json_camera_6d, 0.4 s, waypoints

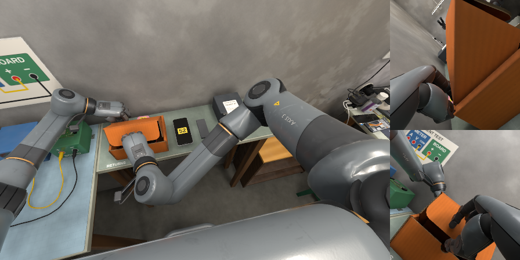R -211 49 576, -30 -2 96, -35 -93 -13, 10, tips 17 27 124, 25 65 125, 6 44 74, -13 41 67. L -294 -34 719, 22 40 89, -95 28 11, 0, tips 16 -39 123, 24 -50 124, 6 -44 69, -13 -41 61. Base. Head -12 55. Camera 620, 0 -57 -82
{"right": {"position": [-0.211, 0.049, 0.576], "rotation": [-0.887, 0.375, -0.268, -0.354, -0.927, -0.125], "gripper": 0.010, "thumb": [0.017, 0.027, 0.124], "index": [0.025, 0.065, 0.125], "middle": [0.006, 0.044, 0.074], "ring": [-0.013, 0.041, 0.067]}, "left": {"position": [-0.294, -0.034, 0.719], "rotation": [0.206, 0.874, -0.440, -0.953, 0.280, 0.111], "gripper": 0.000, "thumb": [0.016, -0.039, 0.123], "index": [0.024, -0.050, 0.124], "middle": [0.006, -0.044, 0.069], "ring": [-0.013, -0.041, 0.061]}, "base": [0.000, 0.000, 0.000], "head": [-0.201, 0.964]}

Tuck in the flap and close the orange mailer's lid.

{"right": {"position": [-0.210, 0.053, 0.572], "rotation": [-0.891, 0.374, -0.256, -0.360, -0.927, -0.101], "gripper": 0.016, "thumb": [0.017, 0.025, 0.124], "index": [0.026, 0.072, 0.126], "middle": [0.006, 0.044, 0.075], "ring": [-0.013, 0.041, 0.067]}, "left": {"position": [-0.294, -0.029, 0.722], "rotation": [0.202, 0.883, -0.423, -0.957, 0.271, 0.109], "gripper": 0.000, "thumb": [0.017, -0.042, 0.122], "index": [0.024, -0.048, 0.124], "middle": [0.006, -0.044, 0.070], "ring": [-0.013, -0.042, 0.061]}, "base": [0.000, 0.000, -0.001], "head": [-0.199, 0.963]}
